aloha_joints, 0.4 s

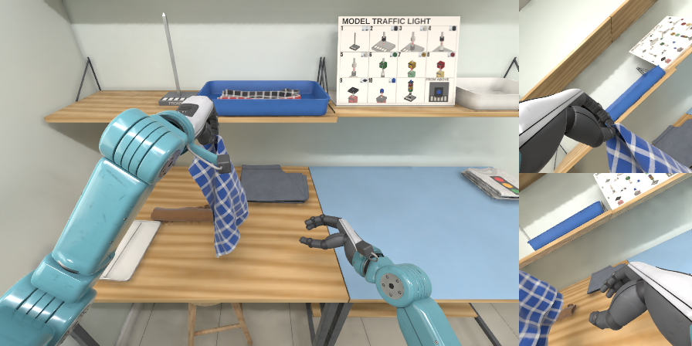R joints 10 13 -8 108 38 -40 53, 538 -121 982, 36 86 -36, 92 -39 0, 40, tips 15 20 125, 21 74 125, 4 74 125. L joints 57 14 -33 118 1 -86 35, 586 101 1225, 65 -6 -76, -76 7 -65, 0, tips 16 -41 123, 21 -54 125, 4 -56 124. Torso joints 359. Base. Head 0 34. Camera 139 0 1433, 83 0 -56, 0 -100 0
[0.990, 0.244, -0.582, 2.053, 0.012, -1.494, 0.602, 0.00, 0.016, -0.041, 0.123, 0.021, -0.054, 0.125, 0.004, -0.056, 0.124, 0.170, 0.225, -0.140, 1.888, 0.671, -0.706, 0.928, 0.41, 0.015, 0.020, 0.125, 0.021, 0.074, 0.125, 0.004, 0.074, 0.125, 0.359, 0.000, 0.000, 0.000, 0.001, 0.600]

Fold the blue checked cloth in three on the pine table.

[0.984, 0.259, -0.567, 2.057, 0.055, -1.466, 0.584, 0.00, 0.016, -0.047, 0.121, 0.021, -0.049, 0.123, 0.004, -0.056, 0.124, 0.170, 0.225, -0.140, 1.889, 0.671, -0.706, 0.928, 0.41, 0.016, 0.020, 0.125, 0.021, 0.075, 0.125, 0.004, 0.074, 0.125, 0.359, 0.000, 0.000, 0.000, 0.003, 0.600]
